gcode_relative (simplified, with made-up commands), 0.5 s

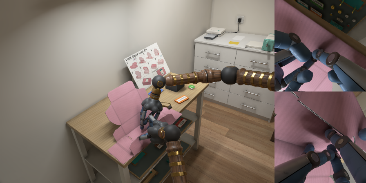R 815 16 828, 6 42 -91, 5 91 42, 0, tips 0 29 159, 23 4 187, -1 37 190, -35 1 188. L 735 59 842, 69 -33 -64, -58 27 -77, 5, tips 0 -10 173, 34 0 132, 0 -35 132, -35 0 132. Base. Camera 172 698 1683, 60 -59 -54, -74 -67 -10

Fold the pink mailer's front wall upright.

T1 M100 (index) 6.3 1.1 0.9
T1 M100 (ring) 2.4 2.1 0.1
T2 G91 G1 X0.6 Y0.4 Z0.1 A0.0 B0.0 C0.0 S15.7
T2 M100 (thumb) 0.0 9.2 4.8
